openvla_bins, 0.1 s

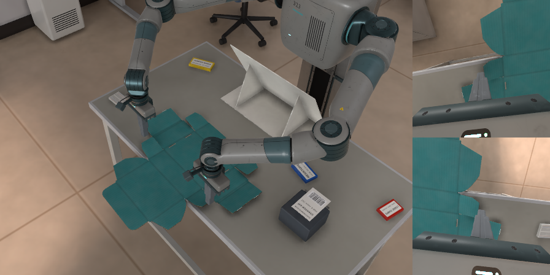R -239 -19 1668, 0 68 73, -63 -56 53, 0. L 12 211 1464, -2 66 75, -63 -59 50, 0. Base. Camera 1285, 1 -67 -75

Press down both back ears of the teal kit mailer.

128 128 128 128 128 128 0 128 128 128 128 128 128 0 128 128 128
